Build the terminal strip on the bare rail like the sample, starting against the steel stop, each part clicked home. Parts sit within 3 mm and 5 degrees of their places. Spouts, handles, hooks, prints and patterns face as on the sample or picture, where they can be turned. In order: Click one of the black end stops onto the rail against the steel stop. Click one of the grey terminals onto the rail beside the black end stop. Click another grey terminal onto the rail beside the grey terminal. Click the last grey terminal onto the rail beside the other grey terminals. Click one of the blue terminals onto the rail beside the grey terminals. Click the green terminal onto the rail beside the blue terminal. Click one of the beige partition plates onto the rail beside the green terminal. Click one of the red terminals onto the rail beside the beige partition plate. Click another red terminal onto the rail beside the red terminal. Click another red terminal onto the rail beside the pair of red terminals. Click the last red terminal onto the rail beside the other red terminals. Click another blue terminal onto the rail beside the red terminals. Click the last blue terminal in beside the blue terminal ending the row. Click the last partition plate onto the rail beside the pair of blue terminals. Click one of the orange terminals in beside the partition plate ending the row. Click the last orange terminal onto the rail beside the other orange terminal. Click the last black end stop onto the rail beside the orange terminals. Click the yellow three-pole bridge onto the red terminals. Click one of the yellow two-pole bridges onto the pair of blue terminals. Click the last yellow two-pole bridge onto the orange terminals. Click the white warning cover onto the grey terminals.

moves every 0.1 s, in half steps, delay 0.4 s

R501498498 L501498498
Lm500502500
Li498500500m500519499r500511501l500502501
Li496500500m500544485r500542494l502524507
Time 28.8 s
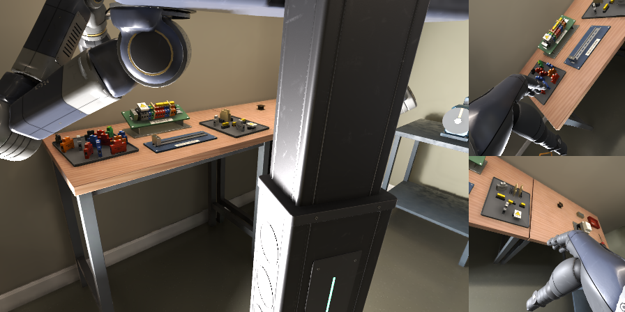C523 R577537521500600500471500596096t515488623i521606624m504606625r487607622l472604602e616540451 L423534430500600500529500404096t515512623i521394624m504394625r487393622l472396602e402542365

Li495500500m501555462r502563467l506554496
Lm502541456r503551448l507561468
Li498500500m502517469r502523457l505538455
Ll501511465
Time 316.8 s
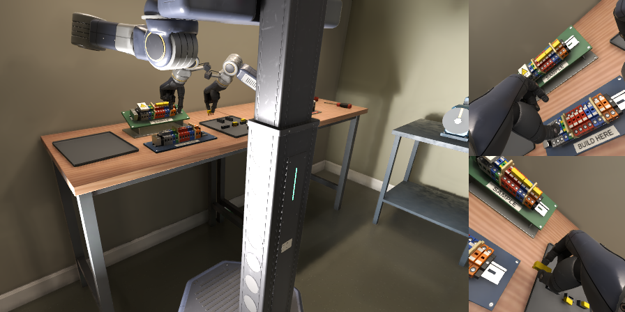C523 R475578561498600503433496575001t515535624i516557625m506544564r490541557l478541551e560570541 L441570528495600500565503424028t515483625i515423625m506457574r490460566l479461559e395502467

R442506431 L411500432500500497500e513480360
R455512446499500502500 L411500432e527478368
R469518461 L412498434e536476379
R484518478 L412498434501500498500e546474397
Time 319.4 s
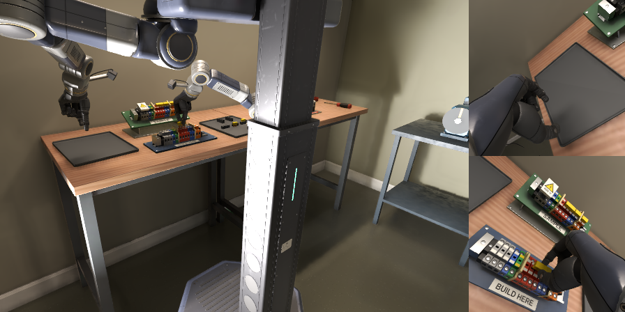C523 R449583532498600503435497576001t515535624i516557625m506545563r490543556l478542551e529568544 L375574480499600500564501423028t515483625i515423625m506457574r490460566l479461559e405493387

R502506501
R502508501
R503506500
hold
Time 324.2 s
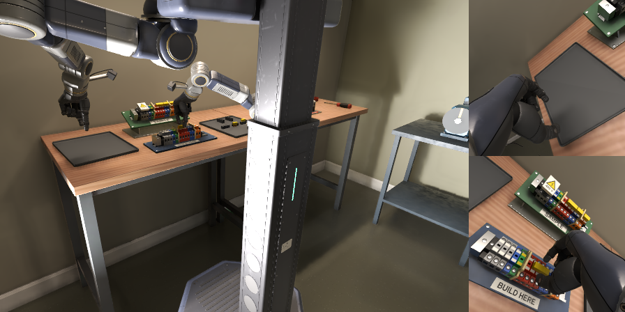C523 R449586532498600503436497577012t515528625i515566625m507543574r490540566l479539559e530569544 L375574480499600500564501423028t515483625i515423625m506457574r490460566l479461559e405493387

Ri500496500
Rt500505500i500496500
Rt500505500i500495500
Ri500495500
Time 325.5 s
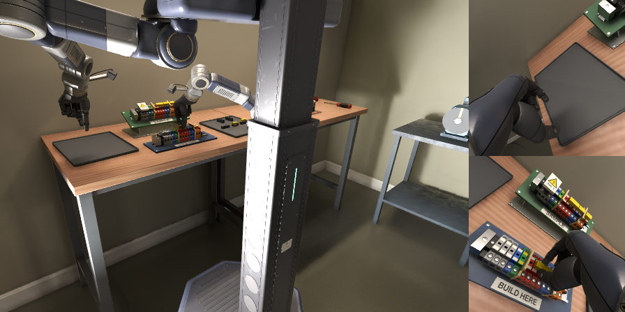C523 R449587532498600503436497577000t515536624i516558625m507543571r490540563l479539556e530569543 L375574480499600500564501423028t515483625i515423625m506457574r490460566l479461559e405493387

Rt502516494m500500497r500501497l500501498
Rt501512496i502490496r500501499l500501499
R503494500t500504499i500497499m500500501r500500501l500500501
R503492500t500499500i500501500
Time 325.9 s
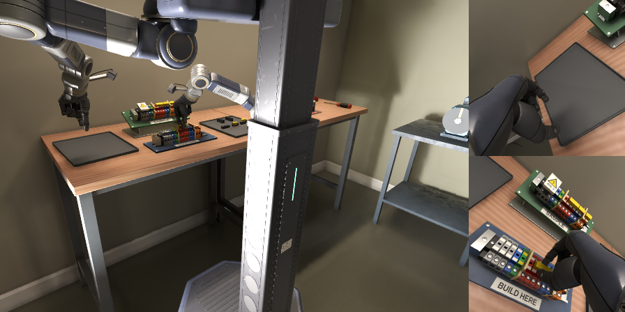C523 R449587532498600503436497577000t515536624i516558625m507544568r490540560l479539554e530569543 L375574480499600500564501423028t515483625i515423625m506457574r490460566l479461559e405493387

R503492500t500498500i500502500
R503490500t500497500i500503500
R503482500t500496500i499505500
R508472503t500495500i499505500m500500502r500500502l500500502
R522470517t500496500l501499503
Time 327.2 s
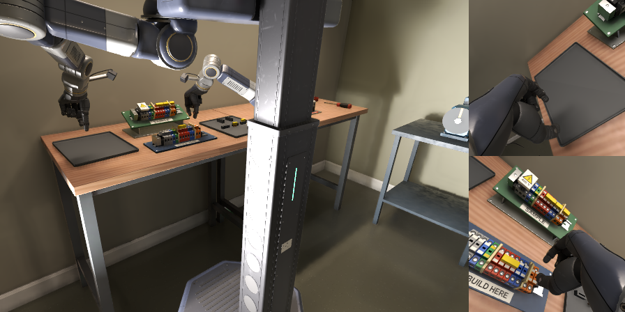C523 R460578544498600503437496577011t515528624i515565625m506544570r491540563l479539557e542569545 L375574480500600500564501423028t515483625i515423625m506457574r490460566l479461559e405493387

R581498579500506500500e564496468
R581500579e557492471
R579504578500504500500e551490473
R574516571e541494469
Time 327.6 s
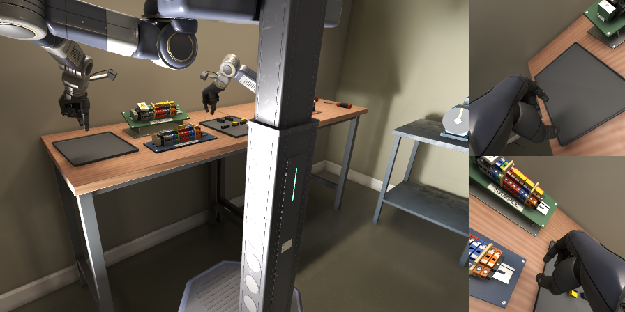C523 R477578561498600503439496579012t515528624i515566625m506543573r490540565l479539559e561571539 L375574480500600500564501423028t515483625i515423625m506457574r490460566l479461559e405493387

R564532561e531500463
R544544541503502500500e517508460
R523550520
R508540506
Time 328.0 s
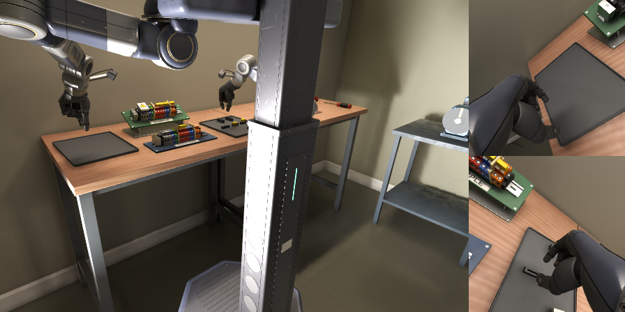C523 R495579578498600503441497581012t515528624i515566625m506543574r490540566l478539560e574569532 L375574480499600500564501423028t515483625i515423625m506457574r490460566l479461559e405493387

R502524501500500500500
R501512498
hold
hold
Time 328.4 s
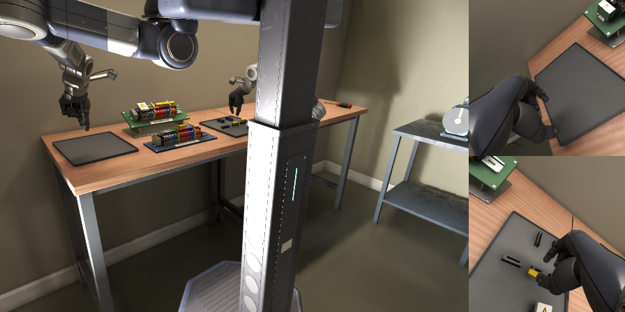C523 R504588587498600503442496581012t515528624i515566625m506543574r490540566l478539560e578571523 L376574480499600500564501423028t515483625i515423625m506457574r490460566l479461559e405493388

hold
hold
hold
hold
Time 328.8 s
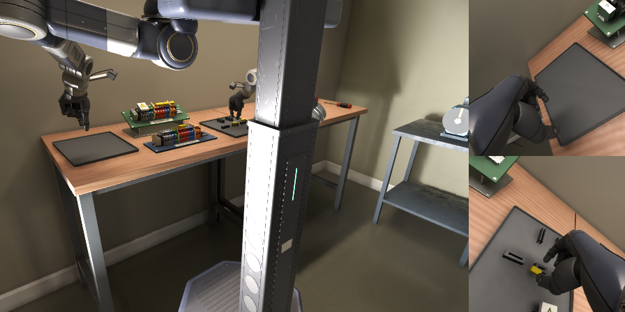C523 R505591588498600503442496581012t515528624i515566625m506543574r490540566l478539560e578572521 L375574480499600500564501423028t515483625i515423625m506457574r490460566l479461559e405493388

hold
R501508498
R500516500
R502524501
R503528500t500504500i500497500
R503522500t500505500
R501514498t500505500i500496500
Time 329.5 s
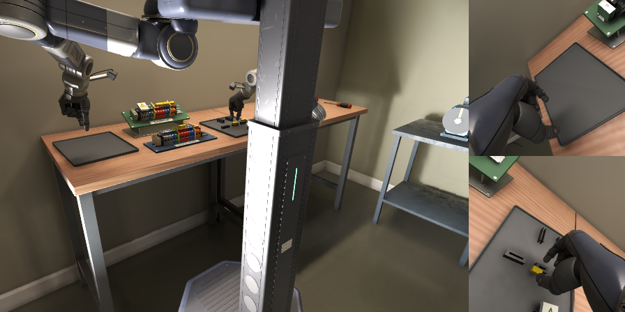C523 R504593587498600503442496581012t515528624i515566625m506543574r490540566l478539560e578572520 L375574480499600500564501423028t515483625i515423625m506457574r490460566l479461559e405493388

Rt500505500i500496500
Ri500496500
Ri500496500
Rt500504499i500497499
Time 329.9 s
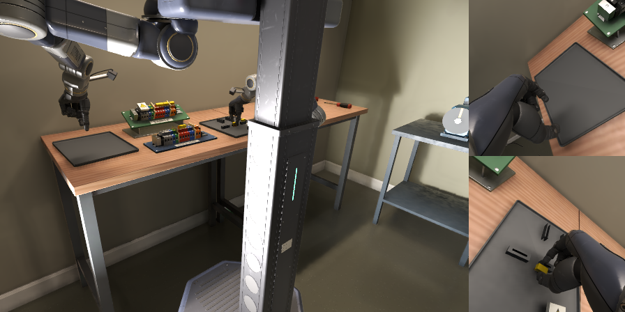C523 R504598588498600503442496581007t515532624i515563625m506543574r490540566l478539560e577573517 L375574480499600500564501423028t515483625i515423625m506457574r490460566l479461559e405493388

R501498498t501508497i501493497m500500497r500501498l501501498
R501488498t501510496i501492497r500500497
R501474498t501510497m500500497l501501497
R503452500i501492498m500500497r500500497
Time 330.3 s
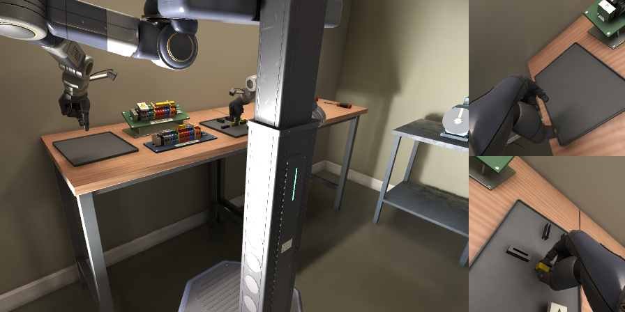C523 R504598588498600503442496581002t515535625i516560625m506543574r490540566l478539560e577574517 L375574480499600500564501423028t515483625i515423625m506457574r490460566l479461559e405493388

R501430498m500500497r500500497l501500498
R493416492t501508497m500500497r500500497l500500498e510470563
R483416480e505466569
R465434461500498500500m500500497r500501497l500500498
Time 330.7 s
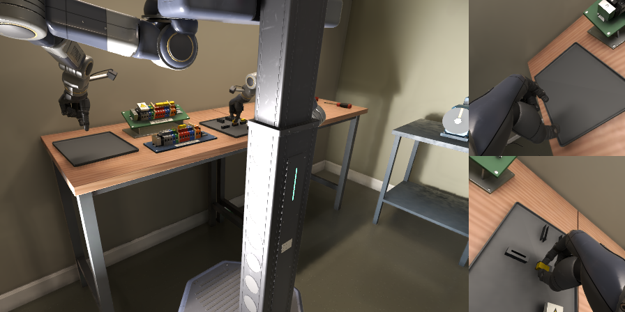C523 R504594587498600503442496581000t515537624i516559625m506544571r490540563l479540557e577573518 L375574480499600500564501423028t515483625i515423625m506457574r490460566l479461559e405493388

R445456441
R433478429500498500500m500500497r500501497l500501498
R430492427500496500500e451500538
R428500426m500501497r500501498l500501498e445498539
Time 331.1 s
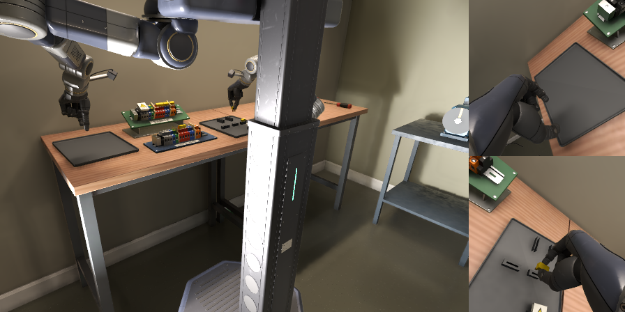C523 R502579586498600503442496581000t515536624i516559625m507544568r490540560l479540555e578568530 L375574480499600500564501423028t515483625i515423625m506457574r490460566l479461559e405493388

R429500424497496500500e435498539
R429500424499496502500e425498536
R428500426500496500500r500502499l500501499e417496533
R427500425500494500500e409494527
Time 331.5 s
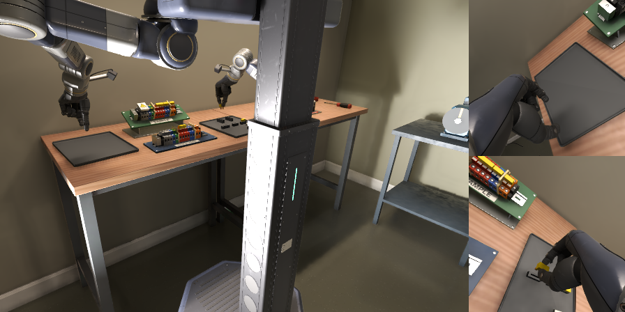C523 R487573570498600503440496580000t515536624i516559625m507544565r490541557l478541552e570567540 L375574480499600500564501423028t515483625i515423625m506457574r490460566l479461559e405493388

R429502424e407492520
R434512428e416494509
R441522438499498502500e432498497
R461534455
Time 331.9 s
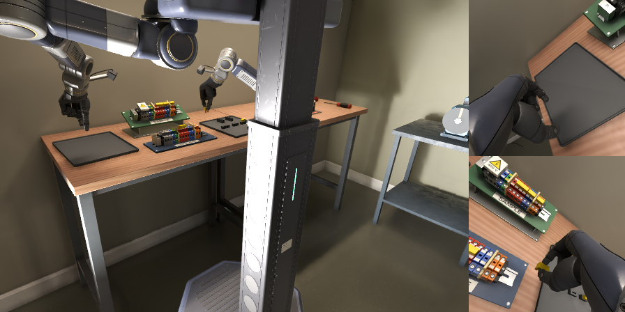C523 R473573555498600503438497579001t515536624i516559625m507545563r490542556l478541551e554566548 L375574480499600500564501423028t515483625i515423625m506457574r490460566l479461559e405493387

R479542474500498500500
R492534487
R500520497
R503510500
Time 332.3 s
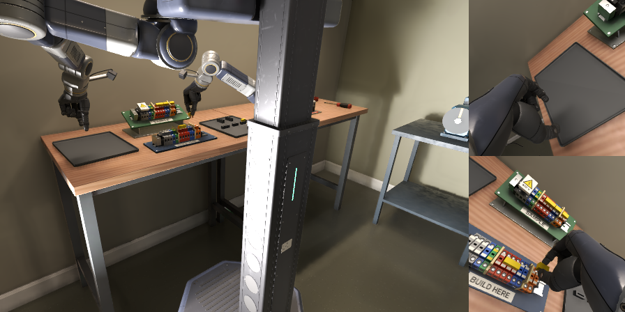C523 R456577539498600502437497577001t515536624i516559625m507545563r490543555l478542550e536565550 L375574480499600500564501423028t515483625i515423625m506457574r490460566l479461559e405493387

hold
hold
hold
hold
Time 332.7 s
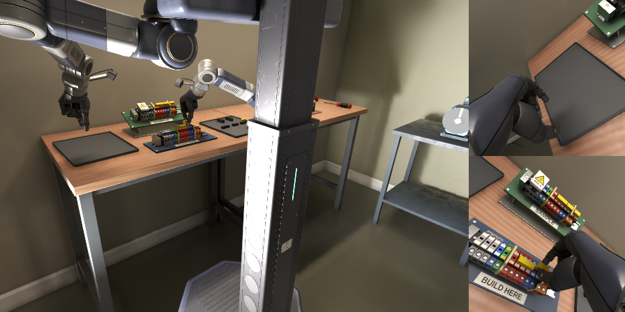C523 R454583537498600503436497577001t515536624i516559625m507545563r490543555l478542550e535567547 L375574480499600500564501423028t515483625i515423625m506457574r490460566l479461559e405493387

hold
R503498502
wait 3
R504502498503504502500
R506502495506508502500
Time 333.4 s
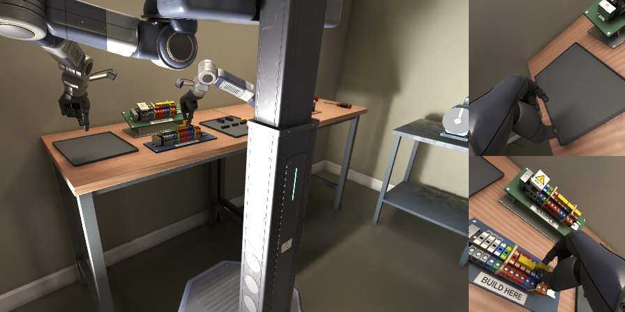C523 R454583537498600503436497577001t515536624i516559625m507545563r490543555l478542550e536567547 L375574480499600500564501423028t515483625i515423625m506457574r490460566l479461559e405493387

R505502496
R503504500
R504506501
R504506501
R503506500
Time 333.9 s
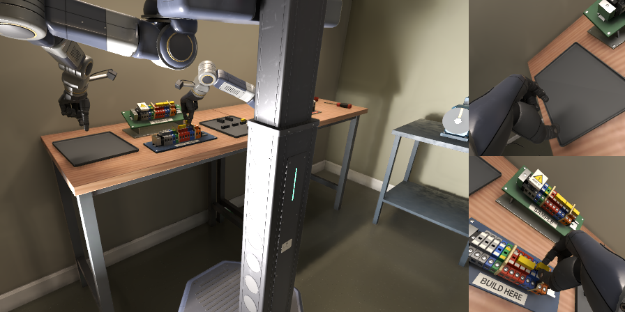C523 R455583537497600505438495578001t515536624i516559625m507545563r490543555l478542550e535568546 L375574480499600500564501423028t515483625i515423625m506457574r490460566l479461559e405493387

R503510500
hold
Rt500507499i502491497
hold
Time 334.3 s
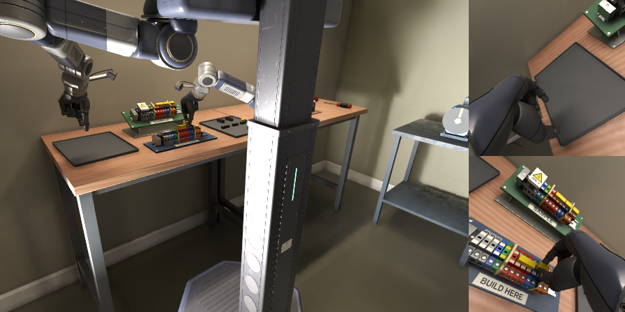C523 R455584537497600505439494579000t515537624i516559625m507545563r490543555l478542550e536568546 L375574480499600500564501423028t515483625i515423625m506457574r490460566l479461559e405493387

hold
hold
hold
R503502500t501513495i501488495
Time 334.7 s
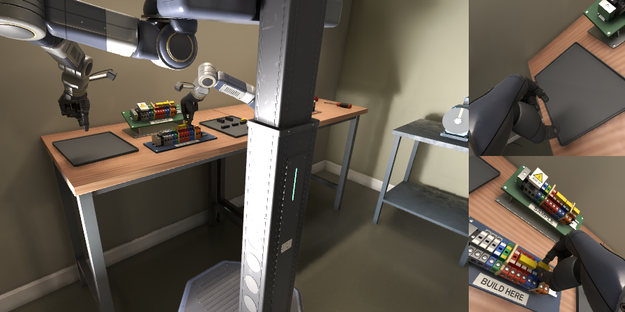C523 R455585537497600505439494579000t516537623i516559625m507545563r490543555l478542550e536569546 L375574480499600500564501423028t515483625i515423625m506457574r490460566l479461559e405493387

R503506500t501510497i501490497
Rt500503499i500497499
Rt500499500i501501500
Rt500497500i500502500
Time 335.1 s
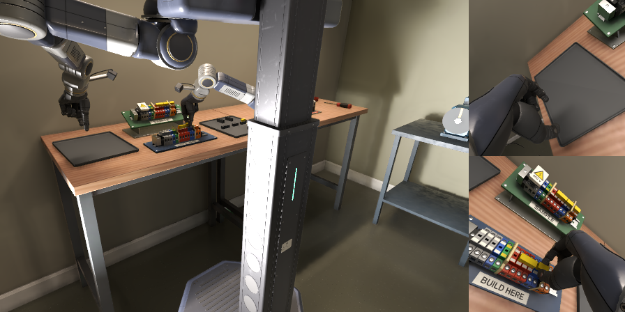C523 R455586537497600505439494579001t515536625i517559625m507545563r490543555l478542550e537569545 L375574480499600500564501423028t515483625i515423625m506457574r490460566l479461559e405493387

Rt500497500i500503500
Rt500496500i500504500
Rt500494500i499505500m500499505r500498504l501498504
Ri499503500m500499506r500499503l501497504
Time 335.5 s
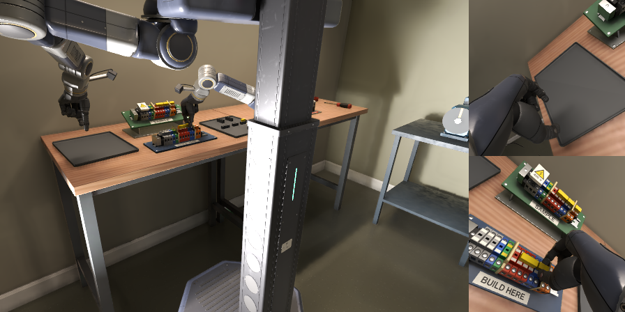C523 R455587537497600505439494579002t515535624i516559625m507545563r490543555l478542550e537569545 L375574480499600500564501423028t515483625i515423625m506457574r490460566l479461559e405493387

Rm500500506r500498507l500499504
Rm500500503r500499503l500500502
R503498500m500500502l500500502
R503488500m499500502r500500502
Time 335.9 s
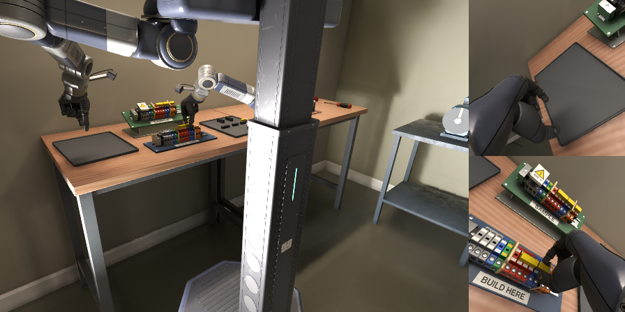C523 R455587537497600505439494579009t515531624i516564625m507544564r490543556l478541551e537569545 L375574480499600500564501423028t515483625i515423625m506457574r490460566l479461559e405493387

R504480498l500500502
R509478492497498498500m500500502
R514484485494496498500m500500502r500500502l501500502e494494508
R514496485494496498500m500500502e505498504
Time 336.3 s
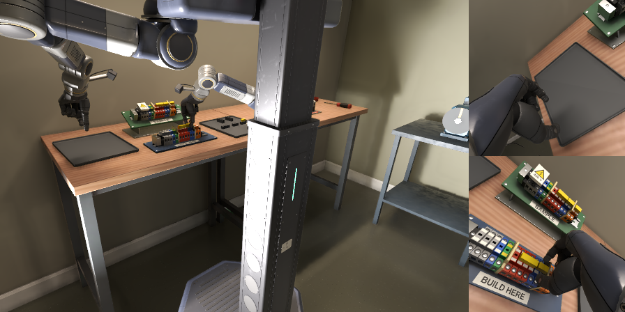C523 R455587537497600505439494579012t515528624i515565625m507544569r490541562l478540556e537569545 L375574480499600500564501423028t515483625i515423625m506457574r490460566l479461559e405493387

R511508488494496498500m500500502r500500502
R508516493m500500502l500500501
R504520498
R503522500i499501501
